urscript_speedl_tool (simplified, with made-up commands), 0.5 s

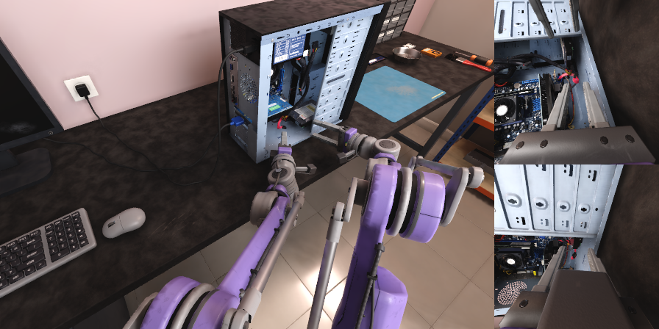R 244 550 674, -64 21 74, 14 98 -15, 44. L 124 556 626, 12 21 97, -3 98 -21, 26. Camera 1474, 0 74 68, 100 0 0

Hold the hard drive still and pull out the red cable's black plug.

right: speedl(in_tool([0.000, 0.001, -0.047, 0.00, 0.00, 0.00]), a=5)
right: rq_move(115)
left: speedl(in_tool([0.001, -0.001, -0.057, 0.00, 0.00, 0.00]), a=5)
left: rq_move(171)
